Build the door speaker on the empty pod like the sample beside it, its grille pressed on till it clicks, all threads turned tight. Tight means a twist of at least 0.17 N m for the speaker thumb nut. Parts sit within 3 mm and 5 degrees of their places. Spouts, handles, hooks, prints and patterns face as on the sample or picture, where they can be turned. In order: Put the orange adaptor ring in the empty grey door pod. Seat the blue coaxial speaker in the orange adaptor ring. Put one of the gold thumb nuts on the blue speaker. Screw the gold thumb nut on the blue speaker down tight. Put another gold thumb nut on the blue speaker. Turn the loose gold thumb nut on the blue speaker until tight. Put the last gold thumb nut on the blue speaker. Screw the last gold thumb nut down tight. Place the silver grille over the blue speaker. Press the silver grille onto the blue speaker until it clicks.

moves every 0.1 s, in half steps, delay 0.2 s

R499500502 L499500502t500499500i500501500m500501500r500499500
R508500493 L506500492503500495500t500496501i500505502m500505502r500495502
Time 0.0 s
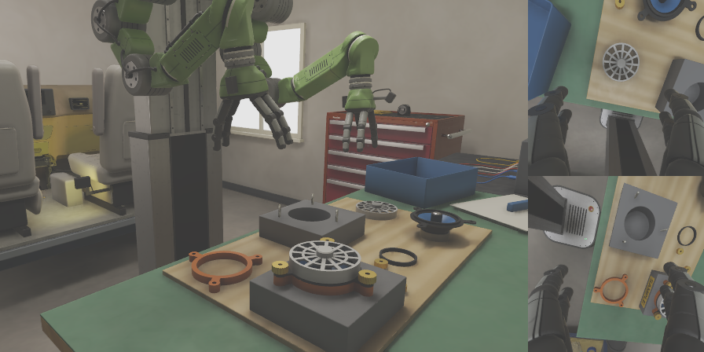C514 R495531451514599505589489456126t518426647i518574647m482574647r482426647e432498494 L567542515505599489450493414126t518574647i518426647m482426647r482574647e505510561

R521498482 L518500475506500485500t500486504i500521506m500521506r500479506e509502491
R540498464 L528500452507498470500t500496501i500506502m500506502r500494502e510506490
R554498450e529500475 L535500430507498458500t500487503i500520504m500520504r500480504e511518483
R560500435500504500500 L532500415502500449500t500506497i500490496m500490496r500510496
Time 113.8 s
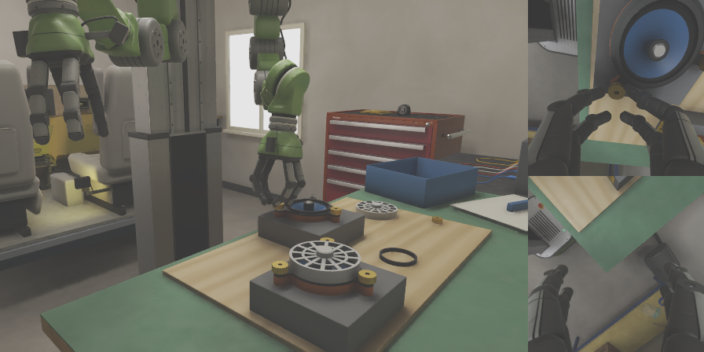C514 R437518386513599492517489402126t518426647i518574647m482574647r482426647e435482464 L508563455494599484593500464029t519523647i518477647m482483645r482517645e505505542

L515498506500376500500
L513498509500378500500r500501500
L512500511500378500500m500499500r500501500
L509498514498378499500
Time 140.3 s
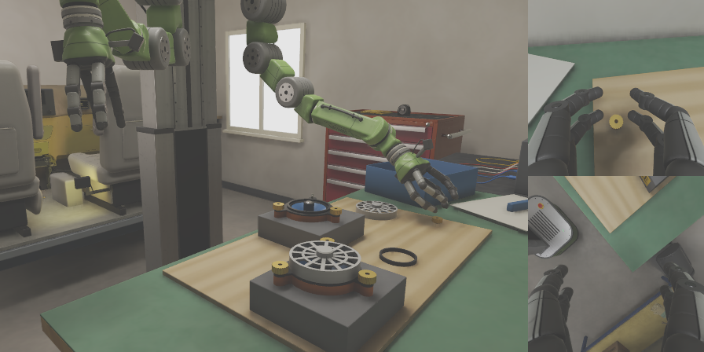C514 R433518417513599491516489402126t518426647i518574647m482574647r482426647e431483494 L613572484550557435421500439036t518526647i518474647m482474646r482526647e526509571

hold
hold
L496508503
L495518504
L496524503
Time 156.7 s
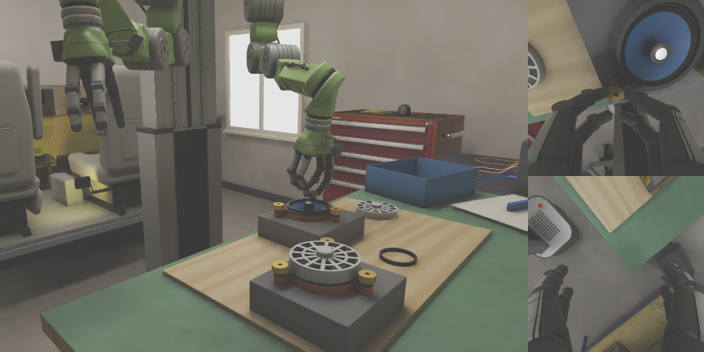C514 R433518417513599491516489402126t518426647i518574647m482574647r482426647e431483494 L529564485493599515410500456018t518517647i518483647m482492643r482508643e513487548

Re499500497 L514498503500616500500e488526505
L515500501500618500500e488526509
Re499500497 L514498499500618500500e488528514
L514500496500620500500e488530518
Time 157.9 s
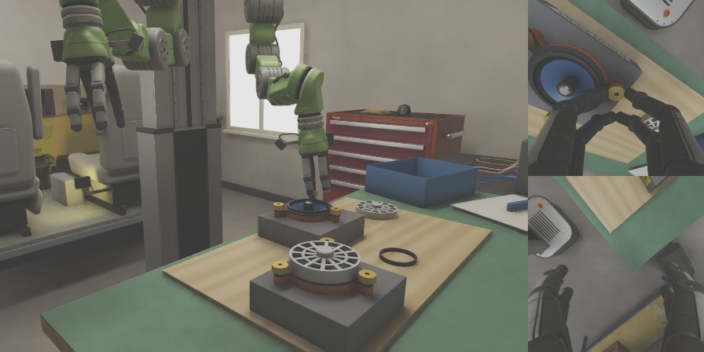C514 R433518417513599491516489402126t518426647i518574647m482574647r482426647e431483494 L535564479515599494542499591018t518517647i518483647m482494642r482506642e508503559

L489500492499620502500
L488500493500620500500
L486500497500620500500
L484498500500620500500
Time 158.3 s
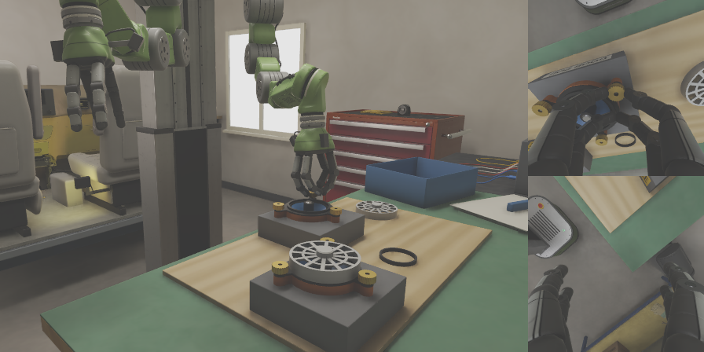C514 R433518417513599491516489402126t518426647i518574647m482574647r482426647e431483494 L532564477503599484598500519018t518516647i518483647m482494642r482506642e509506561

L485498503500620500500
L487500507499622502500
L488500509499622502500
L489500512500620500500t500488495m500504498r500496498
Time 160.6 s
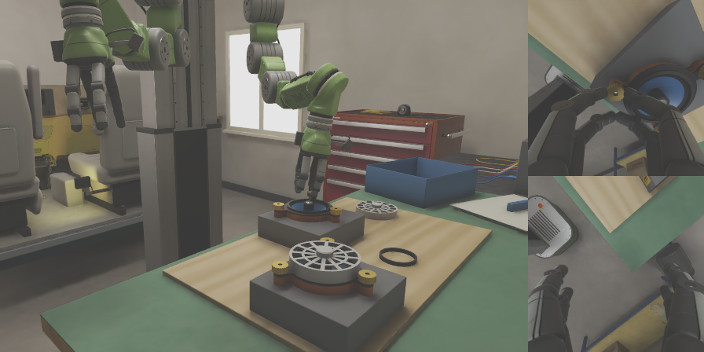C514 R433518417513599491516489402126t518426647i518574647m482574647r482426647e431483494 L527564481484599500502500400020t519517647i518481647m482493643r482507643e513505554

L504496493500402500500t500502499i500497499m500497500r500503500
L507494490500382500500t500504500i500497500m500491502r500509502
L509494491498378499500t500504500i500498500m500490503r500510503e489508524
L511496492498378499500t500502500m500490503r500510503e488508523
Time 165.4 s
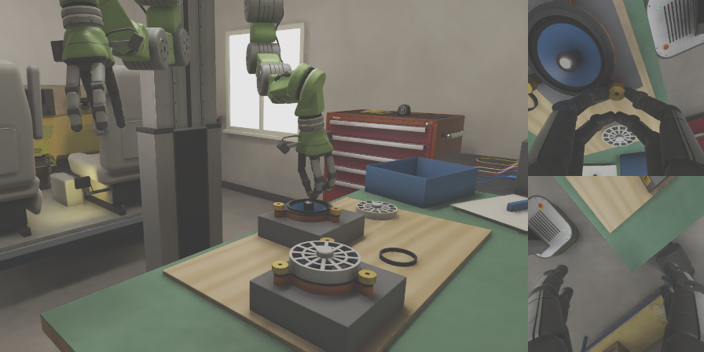C514 R433518417513599491516489402126t518426647i518574647m482574647r482426647e431483494 L535564481517598503486499599018t519517646i518484646m482493643r482505643e508501556

L494500490499620502500
L491500491500620500500
L489500492498622499500
L487500495498622499500
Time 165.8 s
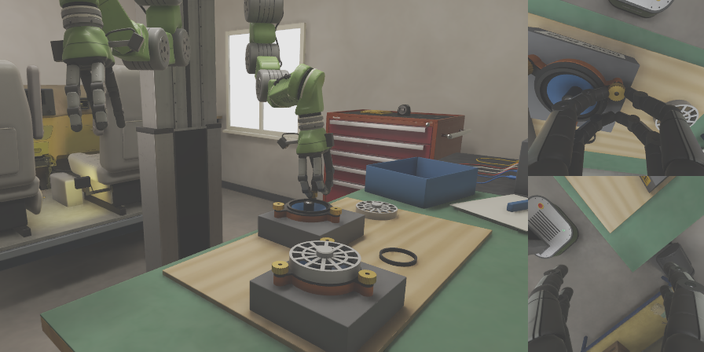C514 R433518417513599491516489402126t518426647i518574647m482574647r482426647e431483494 L534564478513599489565500576018t519517646i518483646m482493643r482505643e508505560

L485500499500620500500
L486500501500620500500
L486500504500620500500
L487500507500620500500
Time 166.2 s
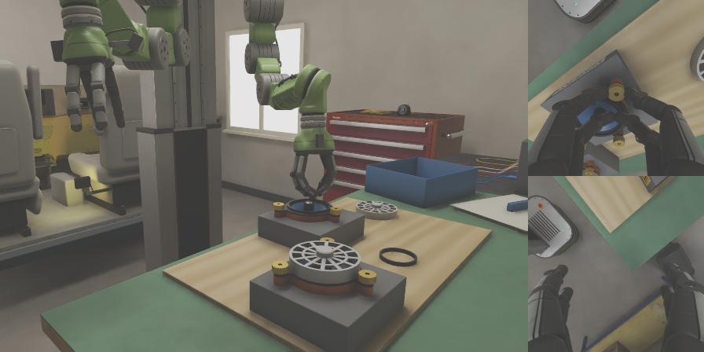C514 R433518417513599491516489402126t518426647i518574647m482574647r482426647e431483494 L531564477501599483600500501018t519517646i518483646m482493643r482505643e509507561

L488500509500620500500
L489500512500620500500
L492500514500622500500
L494500515500614500500
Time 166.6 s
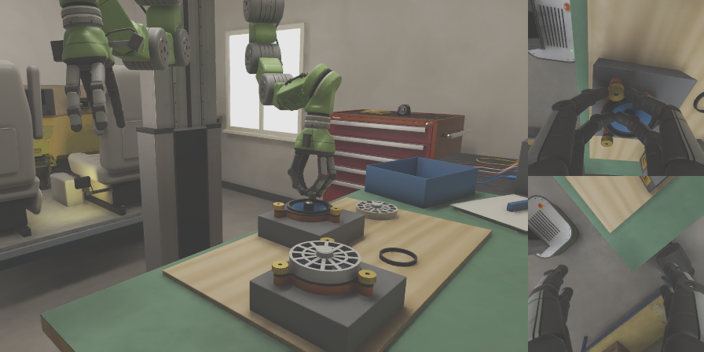C514 R433518417513599491516489402126t518426647i518574647m482574647r482426647e431483494 L528564478488599489567500426018t519517646i518483647m482493643r482505643e512506558

L496500512499574502500
L499498506500530500500
hold
L499500502500500500500
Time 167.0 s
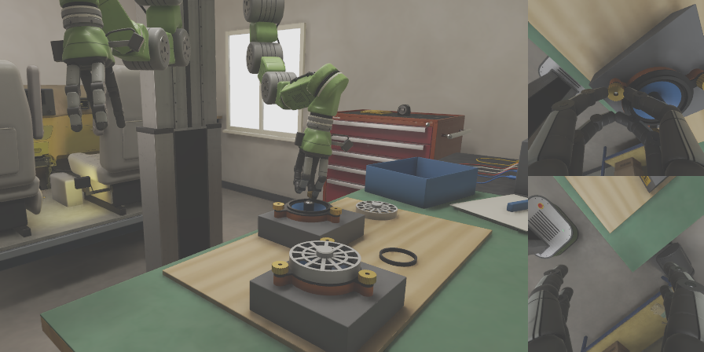C514 R433518417513599491516489402126t518426647i518574647m482574647r482426647e431483494 L527564481483599498508500400018t519517646i518483647m482493643r482505643e513505555

hold
Lt499491497i501513495m500504498r500496498
L500500504500506500500t500497499i500505499m500501500r500499500
L500500504500508500500t500501500i500499500m500499500r500501500
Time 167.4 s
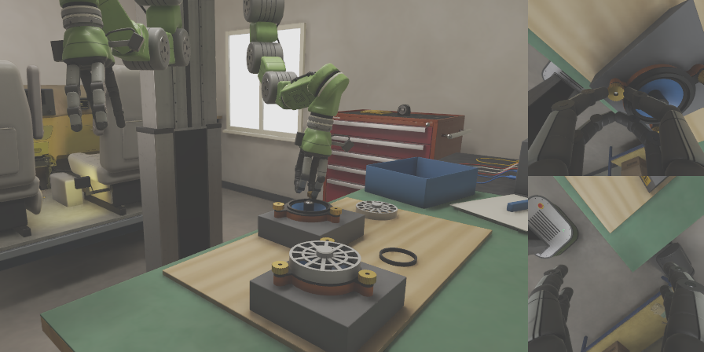C514 R433518417513599491516489402126t518426647i518574647m482574647r482426647e431483494 L527564481483599499508500400018t519517646i518482647m482493643r482505643e513505555

L499498502500498500500t500501500i500499500m500499500r500501500
L500498500499480502500t500502500i500498500m500498500r500502500
L502496496499440502500t500502500i500498500m500497500r500503500
L504496493500402500500t500504500i500496500m500496500r500504500e493510521
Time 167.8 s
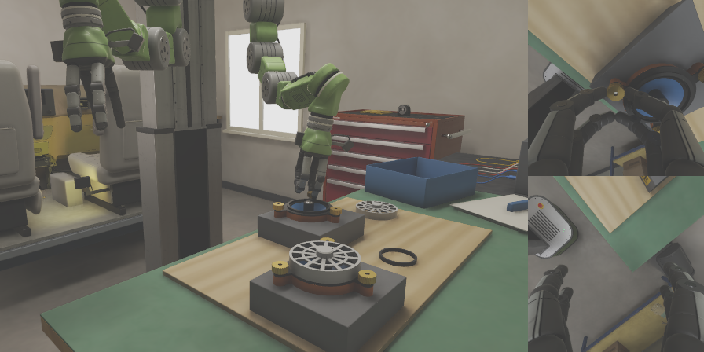C514 R433518417513599491516489402126t518426647i518574647m482574647r482426647e431483494 L527564480483598498511500401022t519518646i518480647m482491643r482507643e513505555

L506494489500382500500i500497500e489510524
L507496490500378500500t500501500i500499500m500494502r500508502e488510523
L511494492498376499500m500492503r500509503
L514498496500378500500t499500500m500492503r500509503
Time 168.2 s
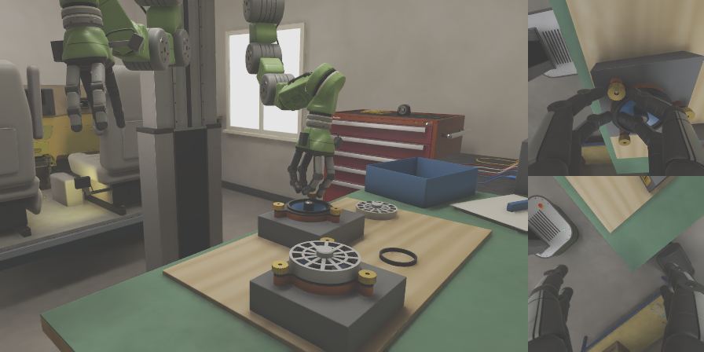C514 R433518417513599491516489402126t518426647i518574647m482574647r482426647e431483494 L528564478489598487576500435029t519522647i518477647m482487643r482511643e511507559

L516498500500378500500m500494502r500507502
L514498503500378500500t500501500m500496501
L515498506500376500500
L513498509500376500500
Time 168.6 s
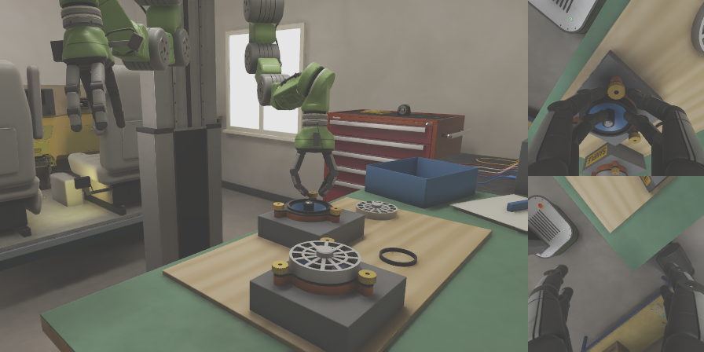C514 R433518417513599491516489402126t518426647i518574647m482574647r482426647e431483494 L532563477503599483599500517028t518522647i518478647m482479646r482521646e509507562

L510498510500378500500r500501500
L509500514500378500500
L508500515500378500500
L505498516498378499500
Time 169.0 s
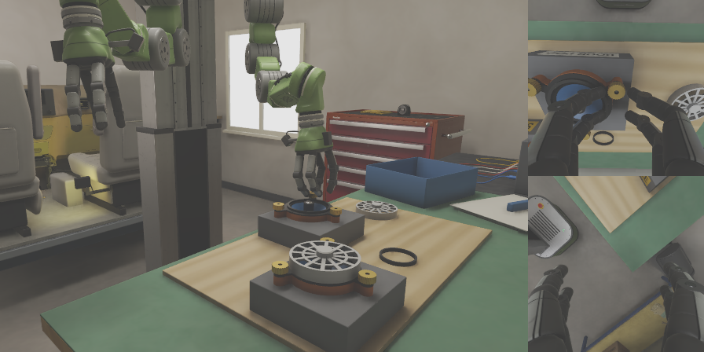C514 R433518417513599491516489402126t518426647i518574647m482574647r482426647e431483494 L535563479515599492551500586029t519522646i518478647m482478646r482522646e508504559

L501498519500376500500
L497498519500376500500e505476469
L494498515500378500500e508478468
L491498516500378500500
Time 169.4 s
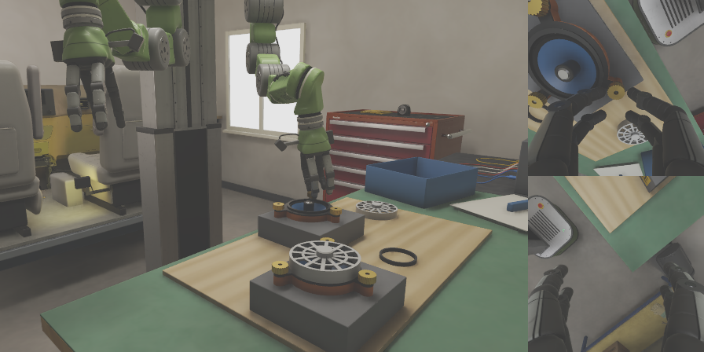C514 R433518417513599491516489402126t518426647i518574647m482574647r482426647e431483494 L535563482516599506467500594029t519522646i518478647m482478646r482522646e508499554

L489498512500376500500
L487498511500376500500
L487498507500376500500
L484500505500378500500
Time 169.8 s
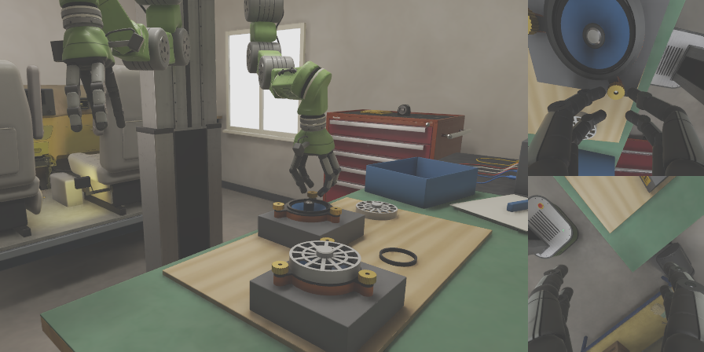C514 R433518417513599491516489402126t518426647i518574647m482574647r482426647e431483494 L533563485506598517406500535029t519522646i518478647m482478646r482522646e511493549

L484498500500378500500
L487498500500384500500
L491498500500426500500
L496500503500470500500
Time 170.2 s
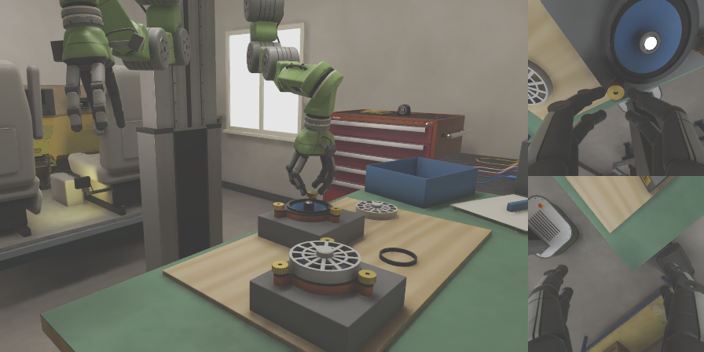C514 R433518417513599491516489402126t518426647i518574647m482574647r482426647e431483494 L529563484492598516412500453029t519522646i518478647m482478646r482522646e513487548

hold
hold
L501502503t500497500i500504499m500502500r500498500
L501504503498500499500t500495500i500506499m500504500r500496500
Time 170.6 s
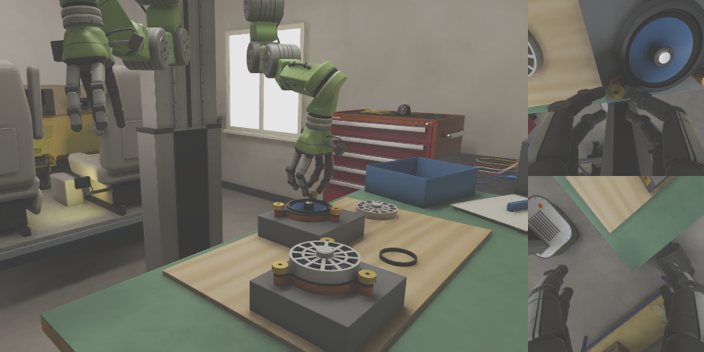C514 R433518417513599491516489402126t518426647i518574647m482574647r482426647e431483494 L529563484490598515419500442029t519522646i518478647m482478646r482522646e513486548

L501504503i500506500r500496500
Lt500495500i500505500m500504500r500496500
Lt500501500i500499500m500504500r500496500
L501500503500502500500t500497499i500504498m500503499r500497499
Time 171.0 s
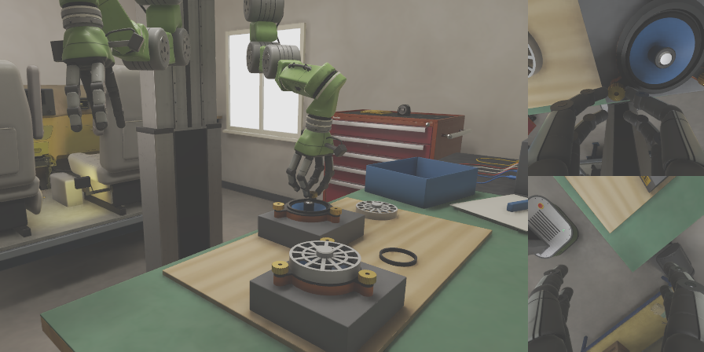C514 R433518417513599491516489402126t518426647i518574647m482574647r482426647e431483494 L529564484490599514419500442021t519519647i518482647m482482646r482518646e513487548

L501500503500510500500t500493497i500511496m500508497r500492497
L503498504500524500500t500488495i500517493m500513494r500487494e499508497
L506498506500562500500t500488496i500517494m500512495r500487495
L511498506500596500500t500488496i500517494m500509497
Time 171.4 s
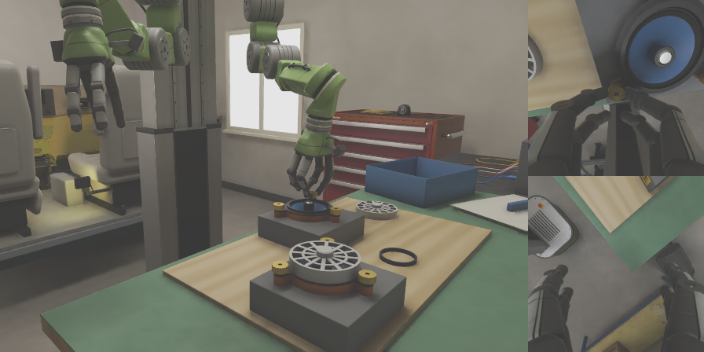C514 R433518417513599491516489402126t518426647i518574647m482574647r482426647e431483494 L529564485492598515412500452018t519518646i518483646m482492643r482508643e513488548

L514498503500616500500m500505499
L515498501500620500500
L514498499500620500500
Re501498498 L514500496500620500500e488536518
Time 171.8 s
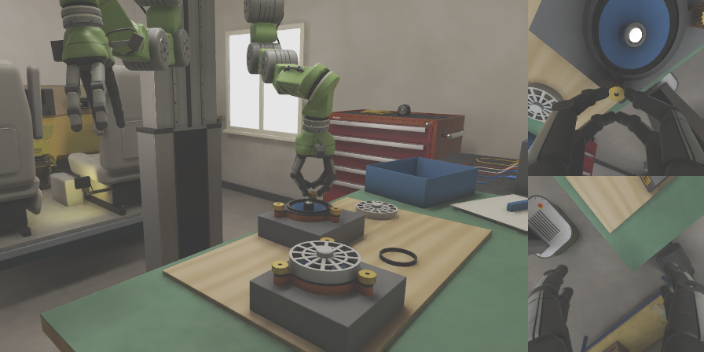C514 R433518417513599491516489402126t518426647i518574647m482574647r482426647e431483494 L532564485503598517402500521018t519518646i518483646m482494643r482506642e511491548

L511500492500620500500
L509500491499620502500
L506498489499620502500
L504498488500620500500
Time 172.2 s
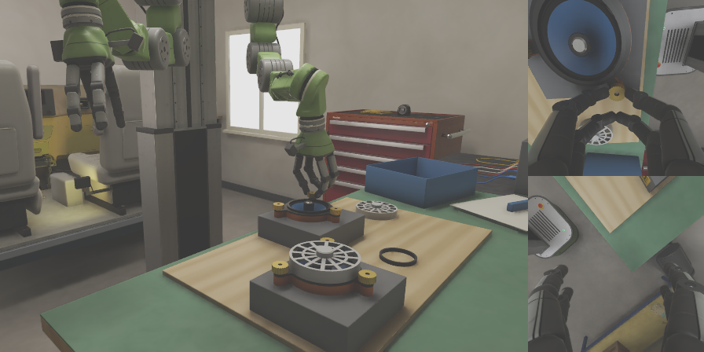C514 R433518417513599492516489402126t518426647i518574647m482574647r482426647e431483494 L535564482515599507460499592018t519518647i518484646m482494643r482507642e509498553

L499500488498620499500
L498500487500620500500
L494498490500622500500
L491500491500622500500
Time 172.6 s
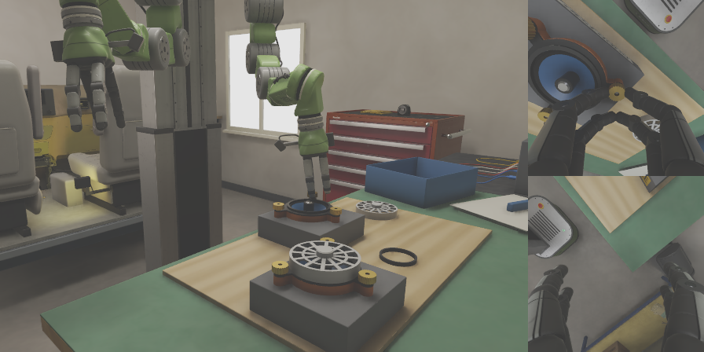C514 R433518417513599491516489402126t518426647i518574647m482574647r482426647e431483494 L535564479516599495533500595018t519518647i518484646m482494643r482507642e508503558

L490500493500620500500
L487500495500620500500
L488500498500620500500
L487498500498620499500
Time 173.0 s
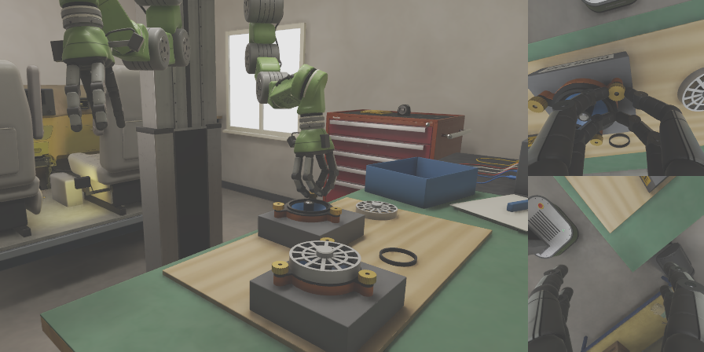C514 R433518417513599491516489402126t518426647i518574647m482574647r482426647e431483494 L533564477506599485593500537018t519518647i518483646m482494643r482507642e509506561

L486498504500622500500
L487500507500620500500
L488500509500620500500
L489498512499620502500
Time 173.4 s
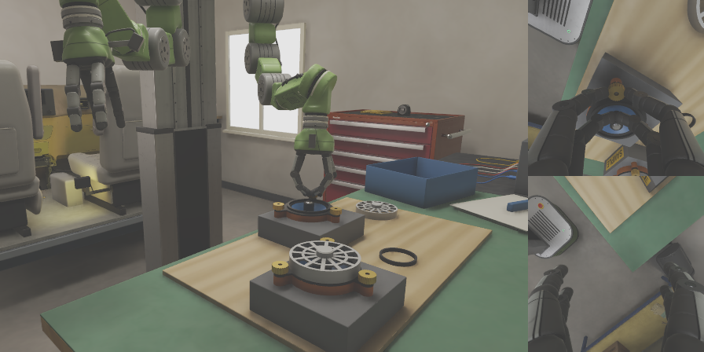C514 R433518417513599491516489402126t518426647i518574647m482574647r482426647e431483494 L529565477493599485589500455018t519517646i518483647m482494643r482507642e510506560

L492500514500620500500
Re500498500 L494500515500612500500e510502473
L496498512500574500500
L499500506500532500500
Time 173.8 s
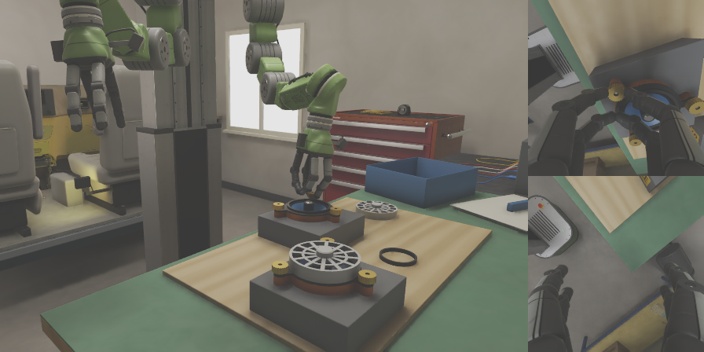C514 R433518417513599491516489402126t518426647i518574647m482574647r482426647e431483494 L527565480484599495527500404018t519517646i518483647m482494643r482507642e513506556

hold
hold
L499498502500504500500t500491497i501513495m500503498r500497499
L501498503500508500500t500497499i500505499m500501500r500499500
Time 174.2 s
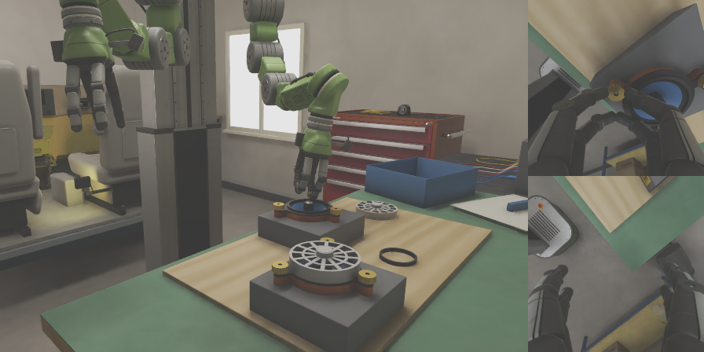C514 R433518417513599491516489402126t518426647i518574647m482574647r482426647e431483495 L527565480483599498513500401018t519517646i518483647m482494643r482507642e513506555

L499498502499498502500t500501500i500499500m500499500r500501500
L500496500499478502500i500499500m500499500r500501500
L502496496500438500500t500502500i500499500m500498500r500502500
L505496491500402500500t500502500i500498500m500497500r500503500
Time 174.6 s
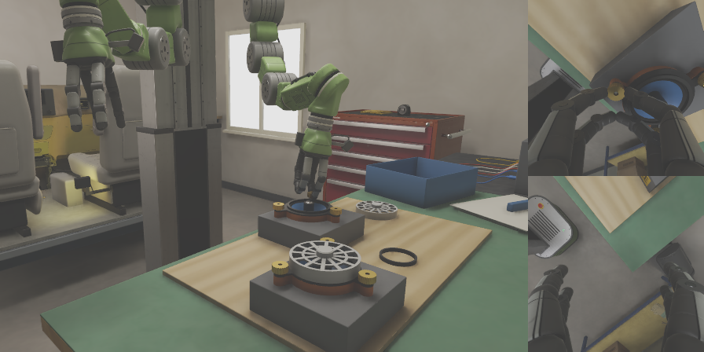C514 R433518417513599491516489402126t518426647i518574647m482574647r482426647e431483494 L527564480483598497517500401021t519518647i518481647m482493643r482508643e513506555

L505496491500382500500t500504500i500496499m500496500r500504500
L509494491498378499500
L512496495498378499500t500501500i500498500m500493502r500506502
L514498496500378500500m500491503r500508503
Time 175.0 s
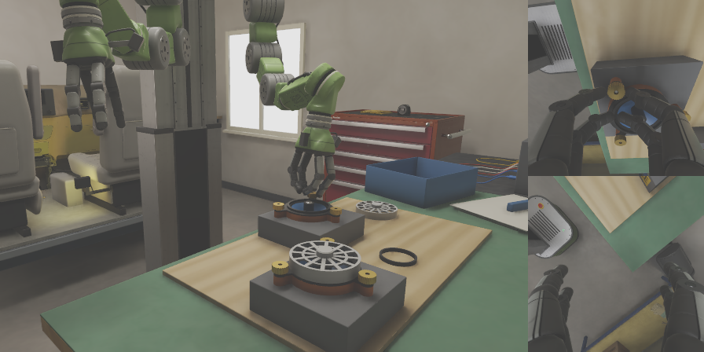C514 R433518417513599491516489402126t518426647i518574647m482574647r482426647e431483495 L529564478490599486580500440028t519522647i518478646m482489643r482511643e511507560

L514498499500378500500m500491503r500508503
L515498501500378500500t499500500i500501500m500493502r500507502
L514498508500376500500
L512500511500378500500
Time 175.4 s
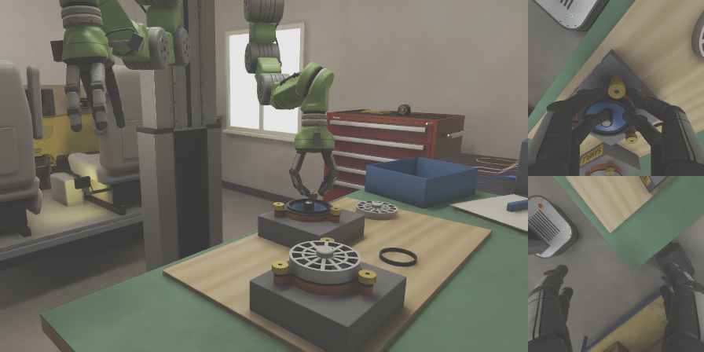C514 R433518417513599491516489402126t518426647i518574647m482574647r482426647e431483494 L532563477504599483597500523028t519522647i518477647m482480646r482519646e509506561

L511498513498376499500
L510498515498376499500m500499500
L506498514500376500500r500501500
L503498515500378500500
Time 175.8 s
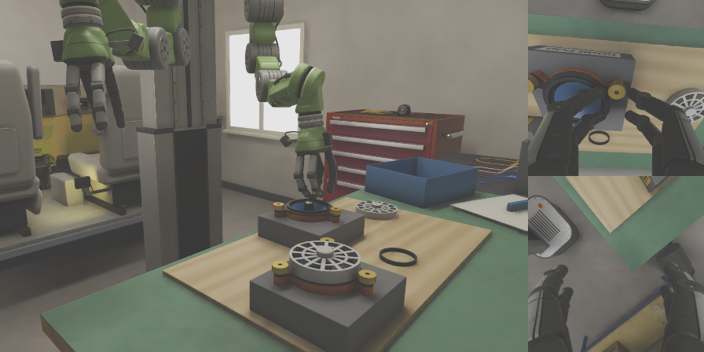C514 R433518417513599491516489402126t518426647i518574647m482574647r482426647e431483494 L535563479516598492545500589028t518522647i518478647m482479646r482521646e508503559

L499498518500378500500e504480471
L497500519500376500500
L493500517500376500500
L492498514500376500500
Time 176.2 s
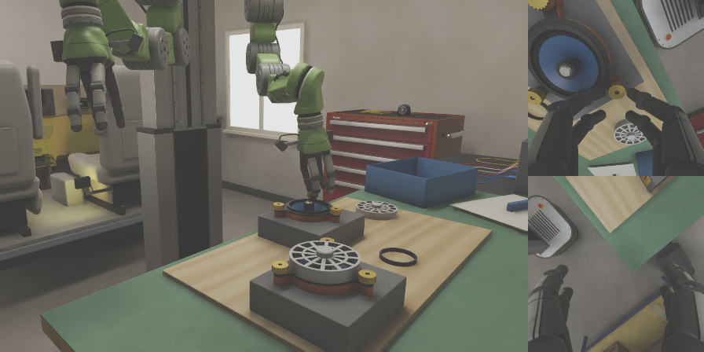C514 R433518417513599491516489402126t518426647i518574647m482574647r482426647e431483494 L535564482516598507461500592028t518522647i518478647m482478646r482522646e508499554

L489498512500378500500
L487498511498376499500
L485498508498376499500
L485498503500376500500e514478491
